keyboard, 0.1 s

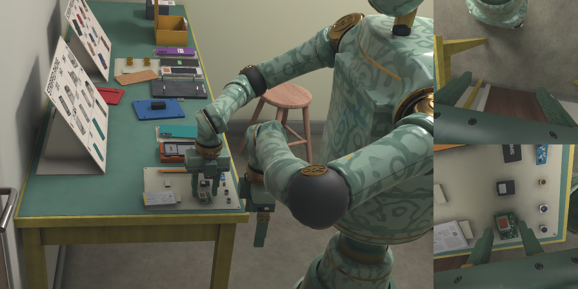R 43 830 1158, 1 100 -1, 98 0 21, 43. L 150 740 926, 0 100 -1, 10 -1 -99, 110. Base. Camera 859, 5 51 86, 100 -9 0

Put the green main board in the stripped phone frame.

R> d1 f2
